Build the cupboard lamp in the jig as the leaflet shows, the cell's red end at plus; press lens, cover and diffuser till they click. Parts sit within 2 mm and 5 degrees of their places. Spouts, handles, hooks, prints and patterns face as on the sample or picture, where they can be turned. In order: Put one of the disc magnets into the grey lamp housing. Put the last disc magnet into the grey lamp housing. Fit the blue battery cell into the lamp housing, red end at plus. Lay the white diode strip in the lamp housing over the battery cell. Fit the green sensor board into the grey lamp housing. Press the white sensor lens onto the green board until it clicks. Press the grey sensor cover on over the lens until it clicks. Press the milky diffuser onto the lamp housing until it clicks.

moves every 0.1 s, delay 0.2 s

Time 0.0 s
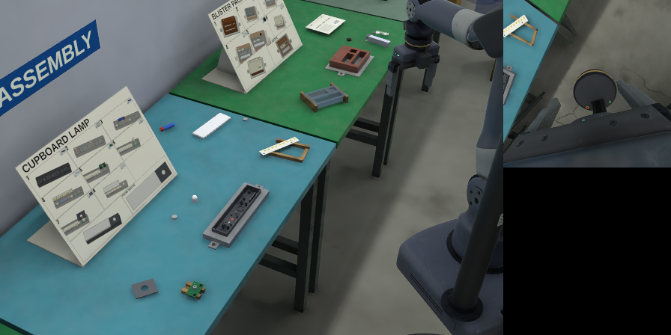C539 R608730607500600500592500539110e634649530

hold
B503500503
B510500511
R500500501 B521501522
B532502533
B541503543
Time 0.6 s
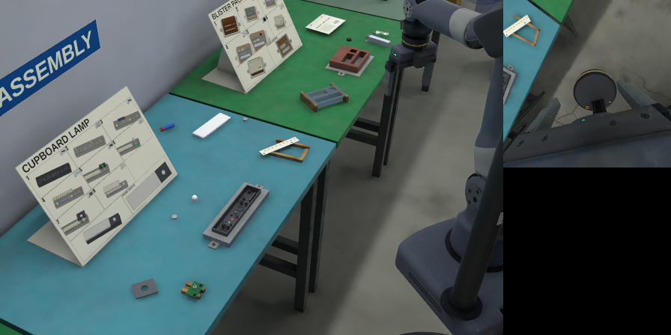C539 R606729608500600500592500540110e633649532

B548504551
R500500500 B555505558
B561505565
B565506569
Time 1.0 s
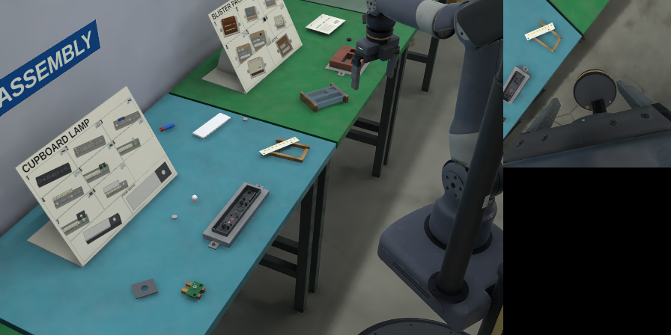C539 R581729618500600500585500553110e620649544

B567506571
B568506572
B567506572
B564506568
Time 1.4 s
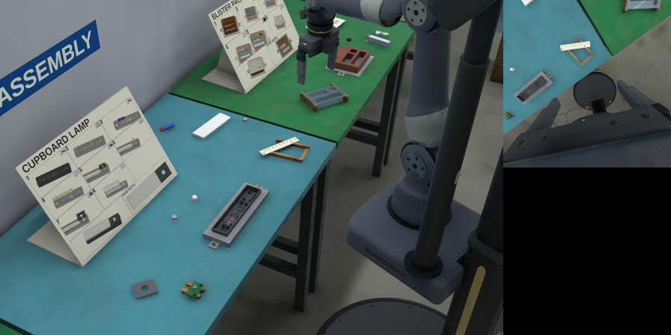C539 R543730627500600500572500569110e597649562

B561506564
B555505558
B547504550
B539503542
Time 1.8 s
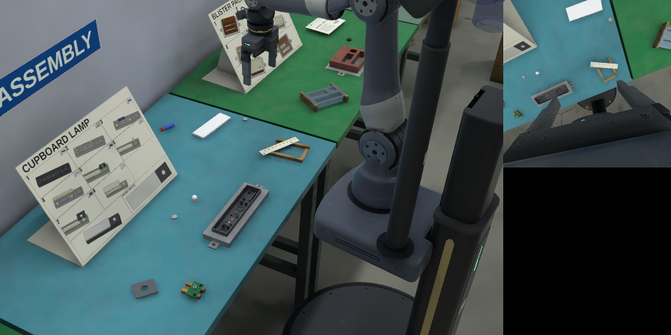C539 R505730627500600500557500582110e571649575

B529502531
B519501521
B509500509
hold
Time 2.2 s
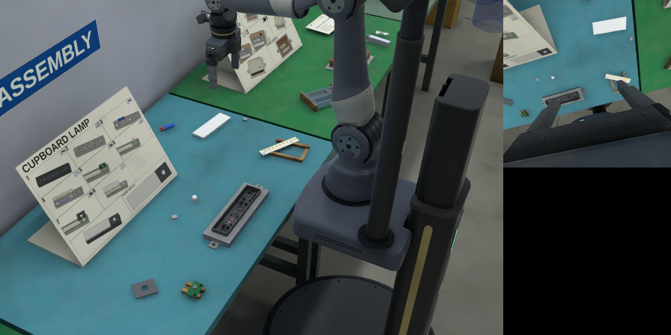C539 R483730623501600500547500588110e553649579

hold
hold
hold
R502505507500501500460
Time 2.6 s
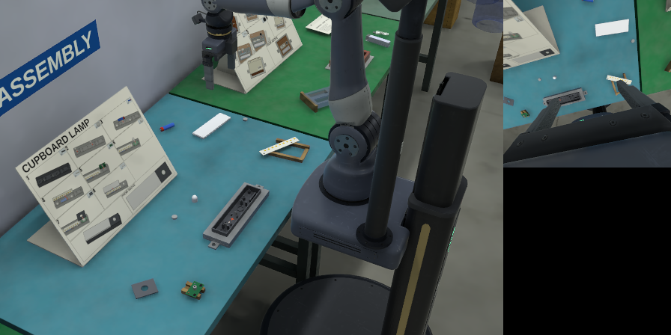C539 R482729623500600500546500589110e551649580

R504513515500503500460
R507524527500507500460
R510533536500512500460
R512542546500517500460
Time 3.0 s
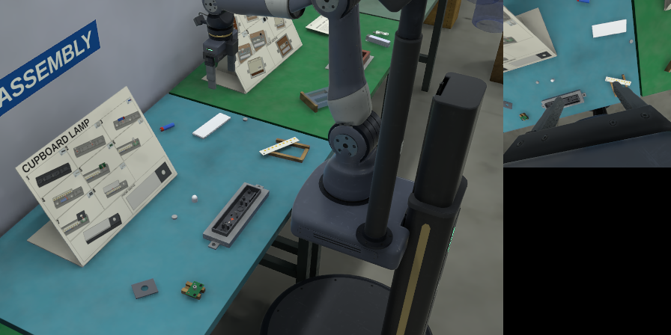C539 R483733627500600500549500587091e549649581

R512546550500521500460
R513547552501524500463
R513548553501525500500
R513549552501524500500
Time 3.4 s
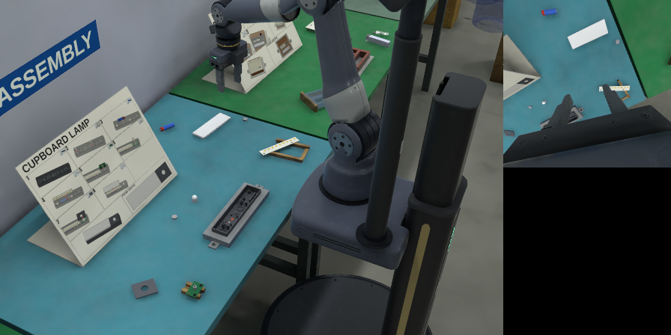C539 R488752647501600499571500571055e542654593

R512550551501523500500
R512551547501520500500
R511553543501516501500
R508551534501509501500
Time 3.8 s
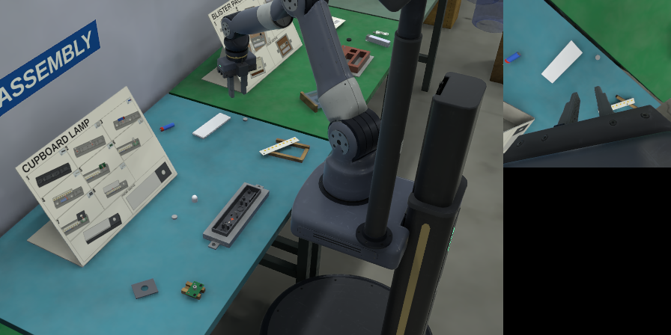C539 R493773669501600499591499542031e535664612

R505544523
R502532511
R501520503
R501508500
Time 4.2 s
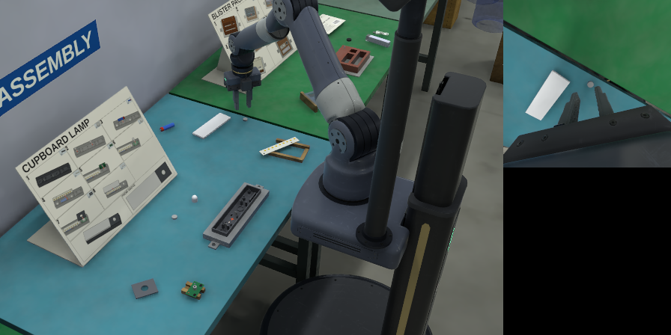C539 R496794682500600499595500532031e530678627

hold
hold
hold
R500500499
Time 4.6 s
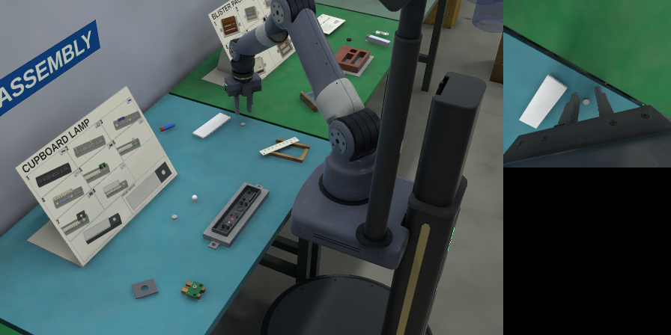C539 R497797682500600500595500532031e529682630

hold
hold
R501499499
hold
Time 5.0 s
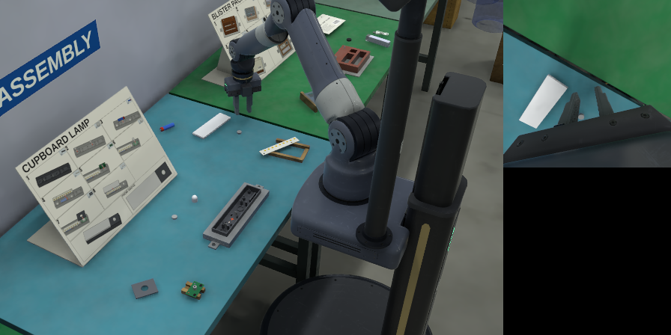C539 R496798682500600500595500532031e529682630

hold
R500499499
hold
R500496499500501500500
R501490498500503500500
R500483493500507500500
R498478484500512500500
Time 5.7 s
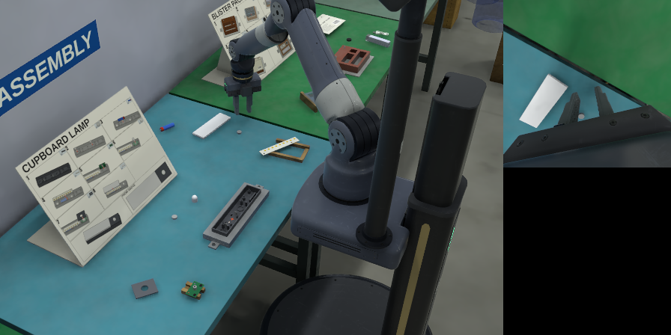C539 R496797682500600500595500531031e529681629

R496483472500518500500
R494493461500522500500
R495505461500521500500
R497515472499514500500
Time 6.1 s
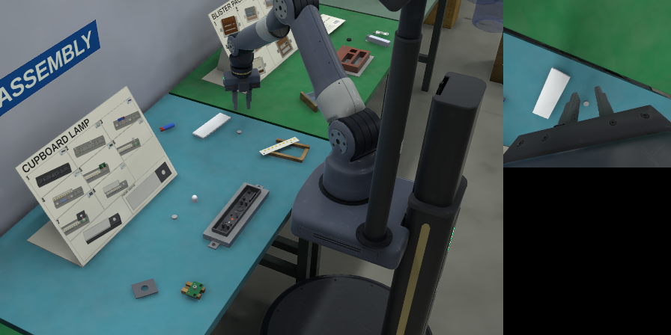C539 R496790677500600500598500518031e530675623

R498519485499507500500
R500516494
R500510499
hold
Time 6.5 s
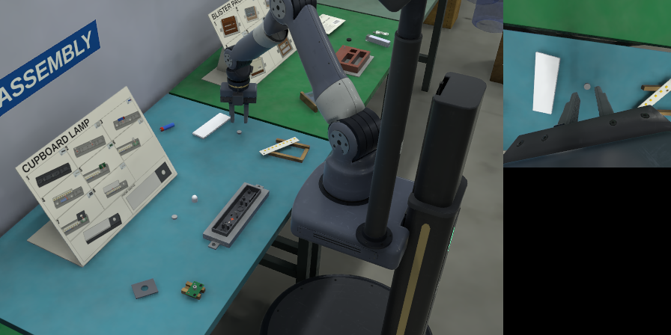C539 R494794664500600500600500493031e528673619

hold
hold
hold
hold
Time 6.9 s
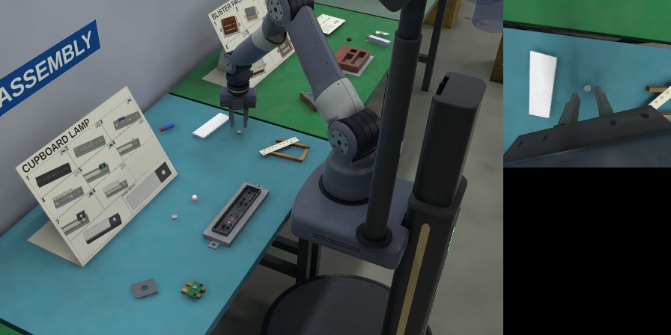C539 R493798663500600499600500492031e527675620

hold
R501499500
hold
R501499500
R501499500
hold
R501500500
R501508500
R501515500
R501516499
R501512499
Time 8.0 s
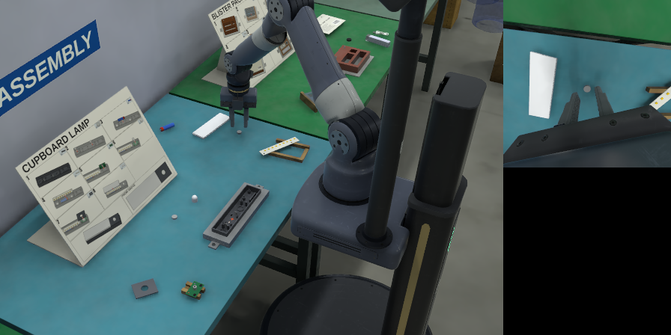C539 R493798663500600500600500492031e526675621

R501506499
hold
hold
R500499500500501500479
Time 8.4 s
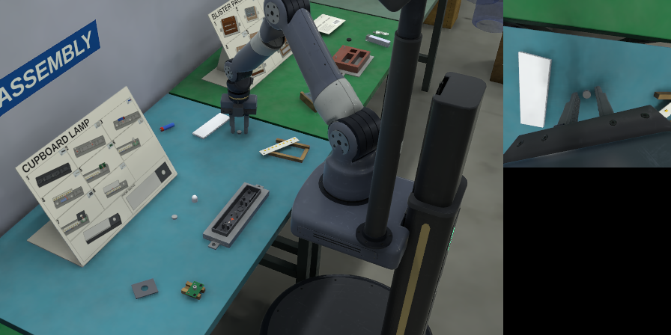C539 R494804663500600499600500492031e525678623

hold
hold
hold
hold
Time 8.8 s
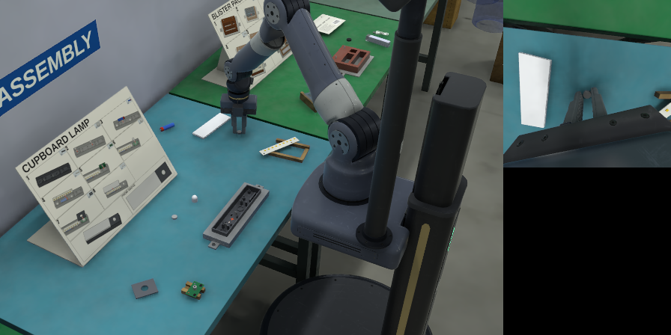C539 R493804663500600499600499491015e525678623

hold
R501492500
R501483498
R501472490500501500500
R501465480500503500500
R502466463500505500500
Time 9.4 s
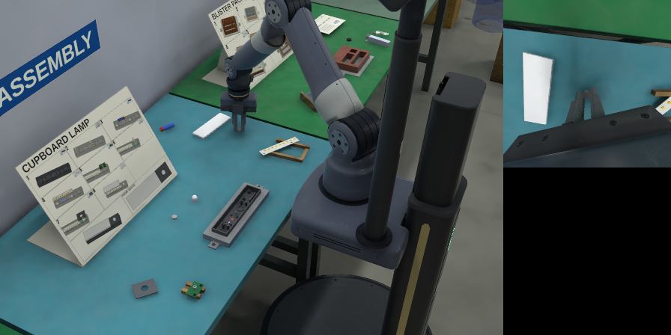C539 R494801663500600499600500491014e526676622

R502472447500507500500
R502480438500509500500
R502487435500509500500
R503493434499510500500
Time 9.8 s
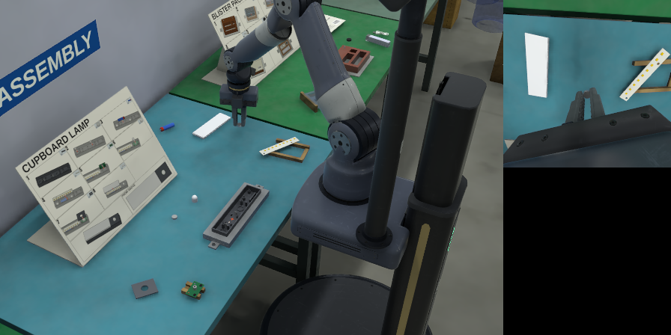C539 R494787648500600500599500484014e531664608

R502496435499510500500
R502499434499510500500
R502501434499509500500
R502502434499509500500
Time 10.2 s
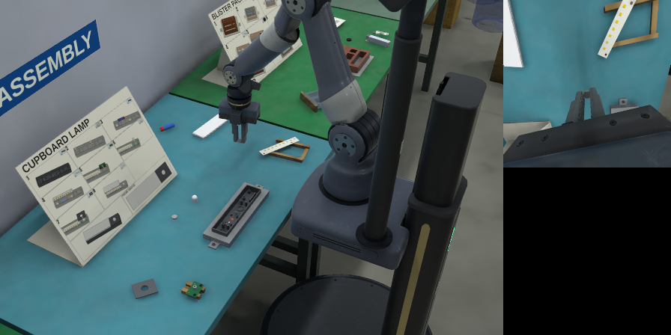C539 R494784624500600500596500472014e534656592

R502504434499508500500
R502507436499506500500
R502511439499504501500
R502516450
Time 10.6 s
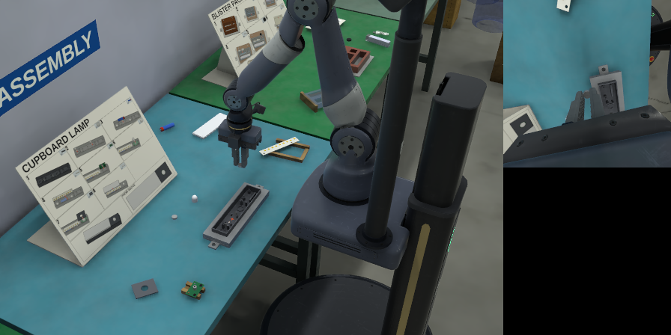C539 R495784592501600500591500458014e536653579

R501520465
R501520481
R500515494
R500508500
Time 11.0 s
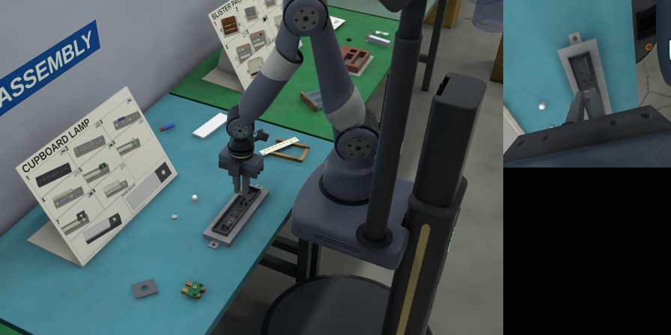C539 R496791571500600500589500455014e530655570

R500502501500500500500
R500500501
hold
hold
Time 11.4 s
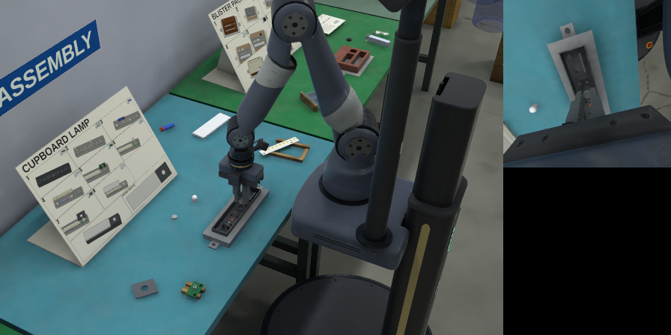C539 R496795570500600500589500455014e525657569

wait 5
R500506501
R500512501
R500513501
R500510501
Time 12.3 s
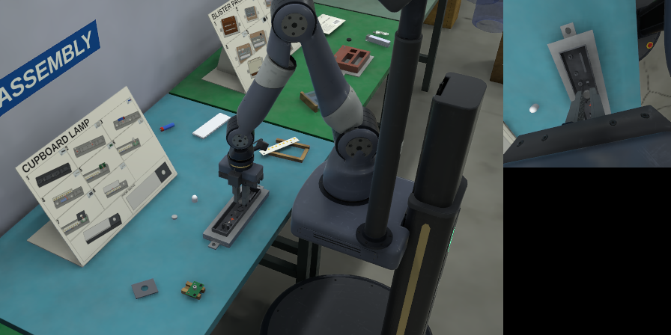C539 R495796570500600500589500455014e524658569

R500508501
R500506501
hold
hold
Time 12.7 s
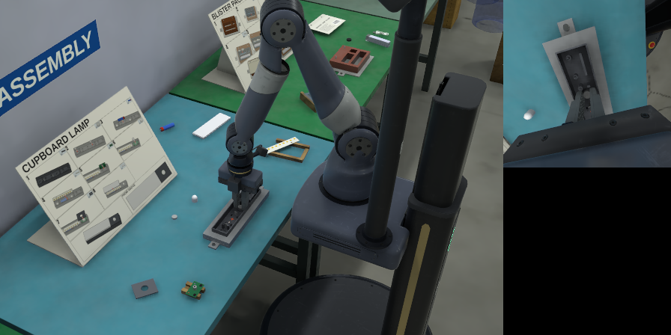C539 R495801570500600500589500455014e519661570

R501500500500500500510
R501500500500500500506
hold
hold
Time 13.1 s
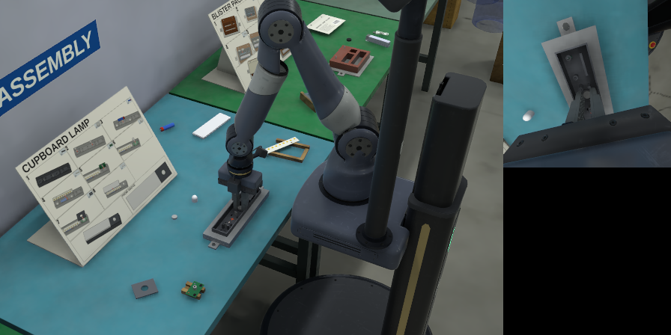C539 R495801570500600500589500455014e518662570

hold
hold
R501493501
R500484500
R496472499
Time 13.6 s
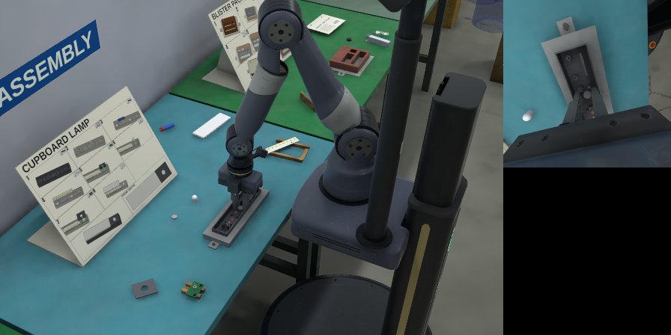C539 R495801570500600500589500455020e518662570

R488465498
R472467496
R455475493500501500500
R443486491
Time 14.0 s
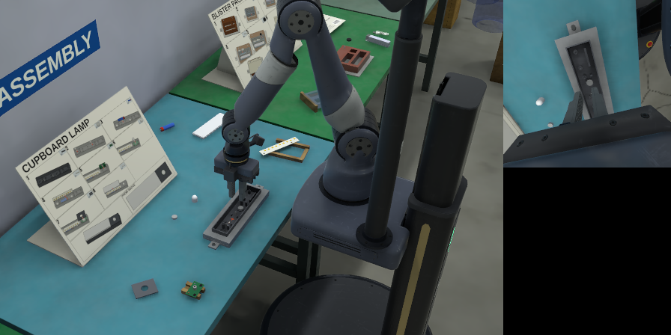C539 R491789569500600500589500455020e528656569

R438495491500501500500
R439506491
R444514491
R460523493
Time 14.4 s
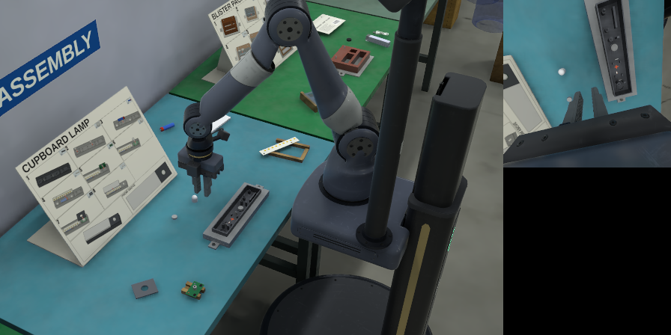C539 R466784566500600500589500454020e522659568

R475528496
R489524499
R498516500
R501507501
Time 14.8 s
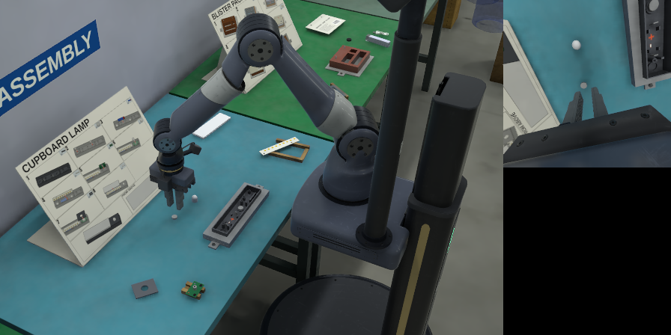C539 R450794563501600500589500453020e506671566

R502502501
hold
hold
R501499500
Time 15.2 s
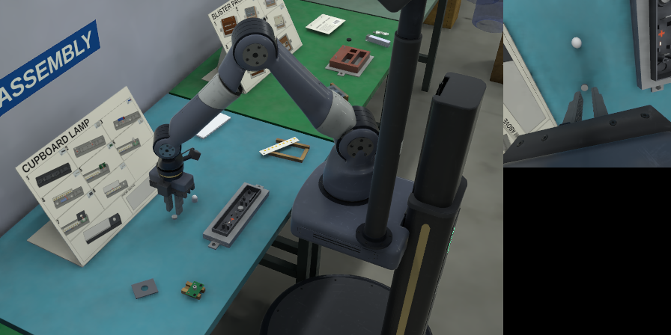C539 R450797563500600500589500454020e504673566

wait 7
R501499501
hold
hold
hold
R500504503500501500512
R499509505
R499512504
R499512502
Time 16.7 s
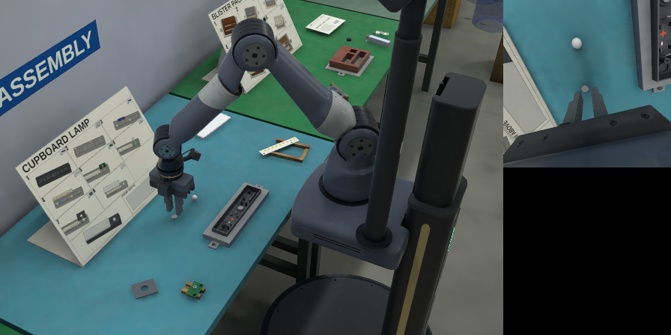C539 R450798564500600500588500453020e503674566

R500510501
R501507501
hold
hold
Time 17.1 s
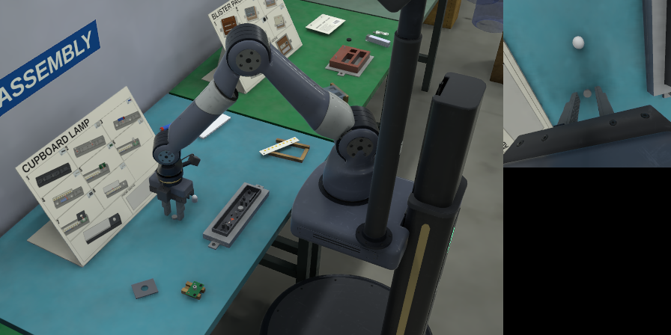C539 R449803565500600500588500453032e500677566

hold
R501499501500500500479
hold
hold
hold
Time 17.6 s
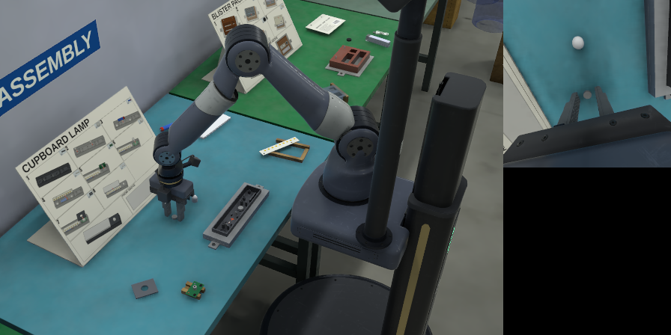C539 R450804565500600500588500453030e500678566

hold
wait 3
R501491500
R502481499
R507468497
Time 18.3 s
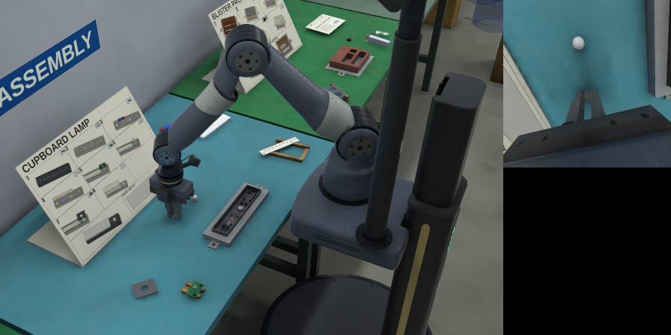C539 R450804565500600500588500453014e500678566

R516460493
R532462485
R546474478
R556488474
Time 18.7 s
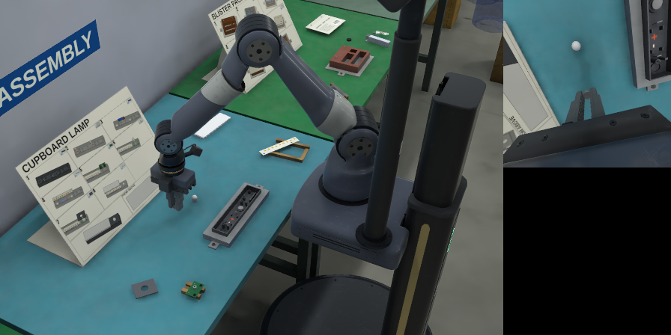C539 R453792563500600500588500453014e508669566

R558501473
R548514478
R533522485
R517522492
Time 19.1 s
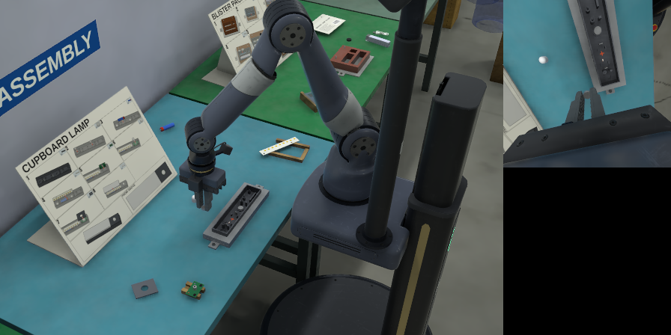C539 R474786552500600500588501453014e523659561

R507516497
R502508500
R500503501
R500500501
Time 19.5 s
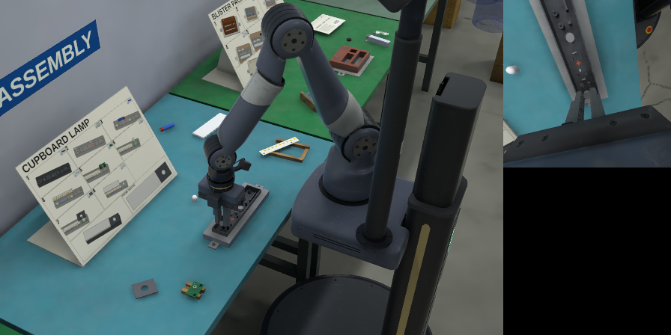C539 R483794548500600500588500453014e521661557

hold
hold
hold
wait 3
R501506501
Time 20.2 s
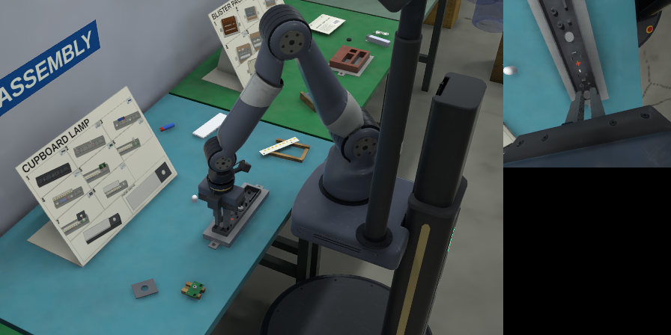C539 R483795548500600500588500453014e520661557

R501512501
R501512501
R501510501
R501510501
R501512501
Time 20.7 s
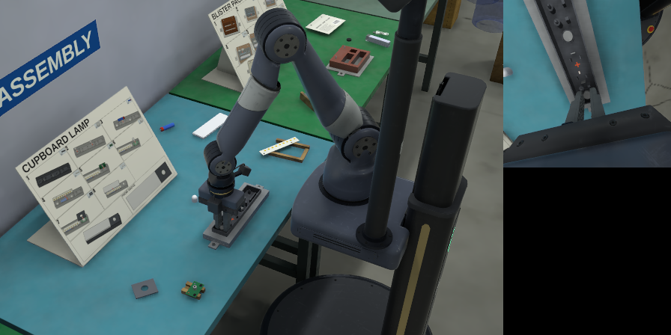C539 R483798548500600500588500453014e517663556

hold
hold
R501500500500500500510
R501500500500500500505
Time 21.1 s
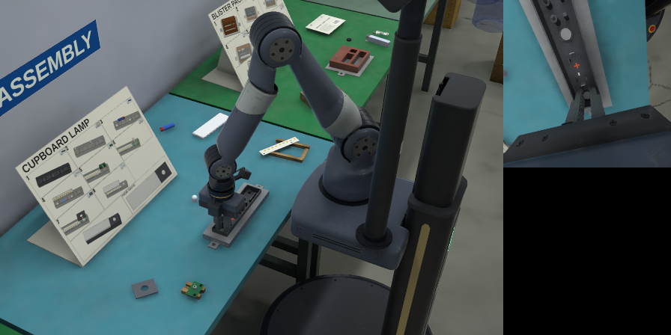C539 R483801548500600500588500453014e515665556

hold
hold
hold
hold
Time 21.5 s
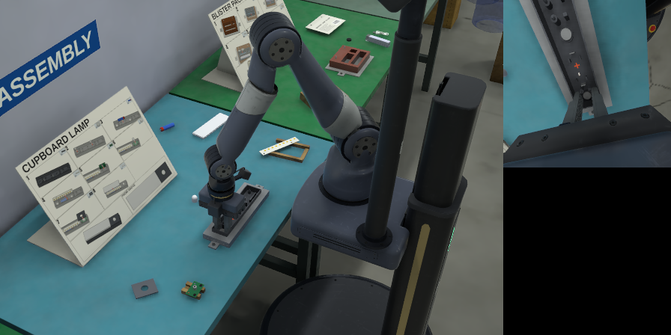C539 R483802548500600500588500453020e515665556

R501491501
R501482502
R498478509499501500500
R494480520
R488482538500503500500
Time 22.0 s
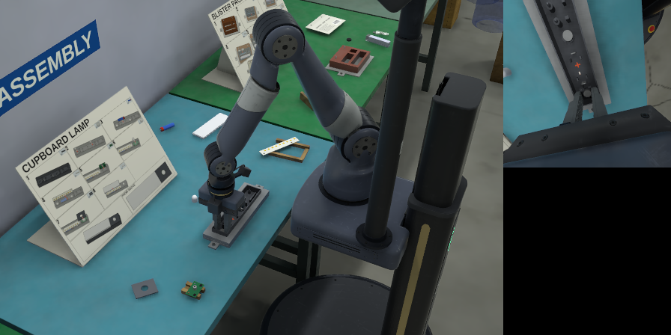C539 R483798548500600500588500453019e518663556

R484485554501505500500
R481488563500507500500
R480490566500507500500
R480492568501508500500
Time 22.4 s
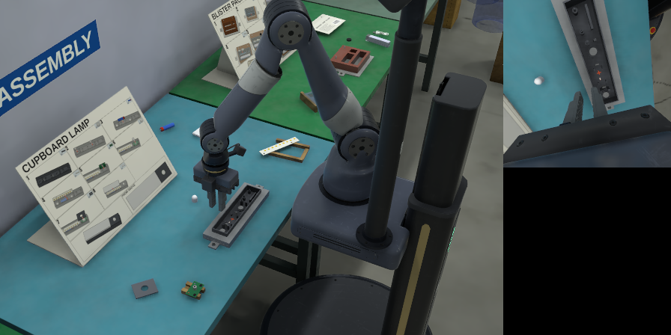C539 R479790563500600500586500449019e522659566

R479493568501509500500
R478493569501510500500
R479494568501510500500
R478495567501509500500
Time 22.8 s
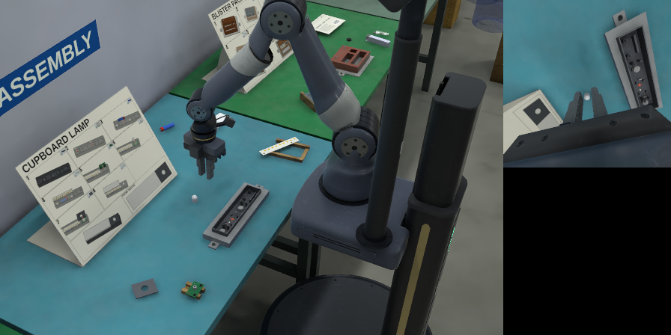C539 R470787592500600499579499439019e520661580

R477495567500509500500
R476496566500509500500
R475497566501508501500
R472500564501507501500
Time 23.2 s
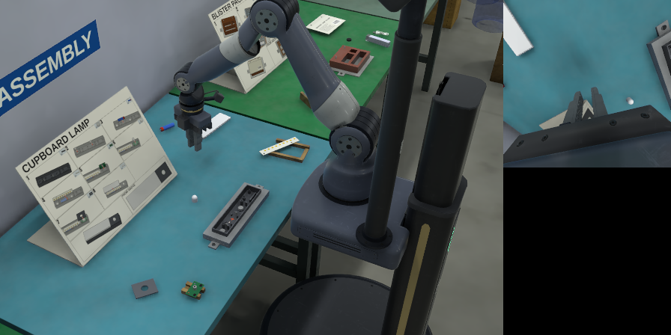C539 R460784621501600499569499428019e515668594

R469502563501506500500
R467506559501505500500
R466509556
R472516545
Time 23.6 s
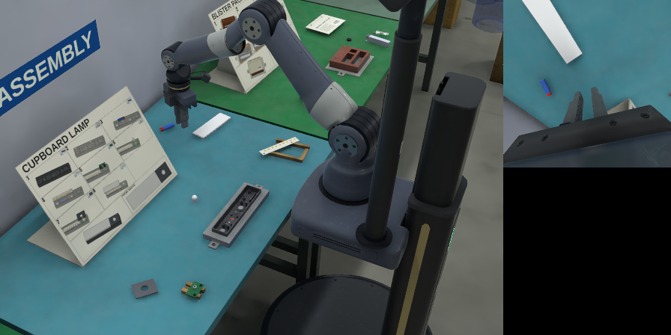C539 R450784645500600499562499421019e508682609

R479522533
R487522519
R495517506
R499508500
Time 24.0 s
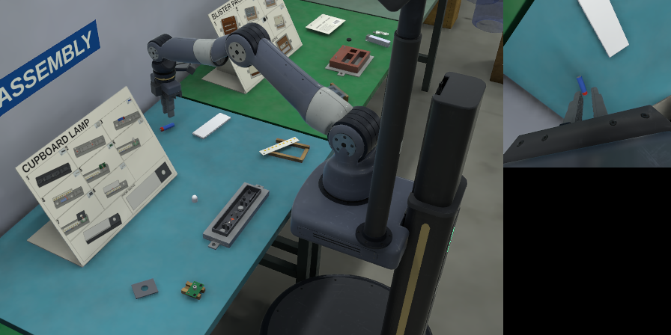C539 R436790669501600499559499419019e500705620

R501503499
hold
hold
hold
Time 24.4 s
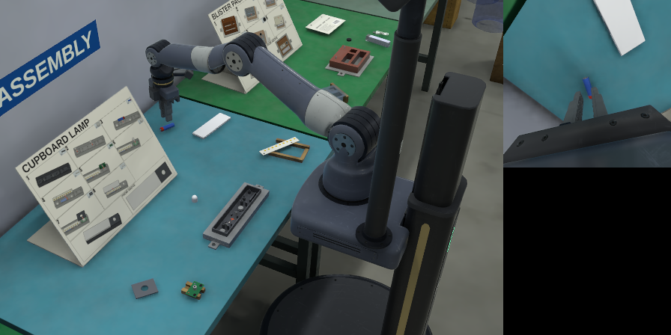C539 R435795671500600500559500419019e498711622

hold
hold
R500499499
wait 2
R501499499
hold
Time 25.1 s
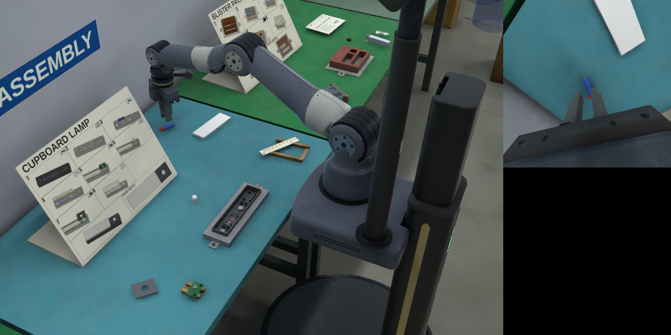C539 R435795671500600500559500419019e498710622

R501499499500501500511
R501504499
R500511498500500500500
R500516497500499500500
R500516498
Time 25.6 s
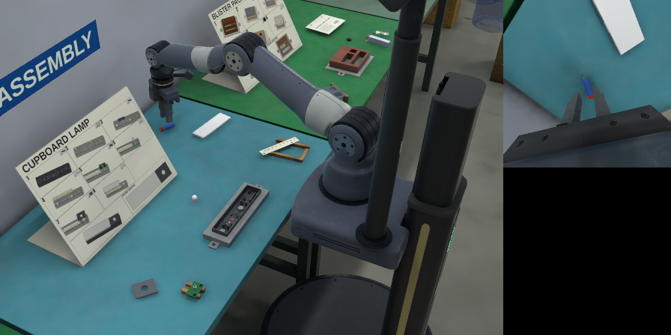C539 R435796670500600500558500419030e498711622

R501513499
R501508500
R501503500
hold
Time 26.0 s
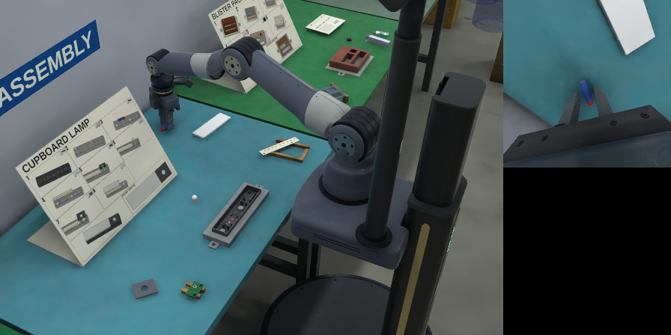C539 R435803670501600500559499419030e497714622

hold
hold
R501499500500500500479
hold
hold
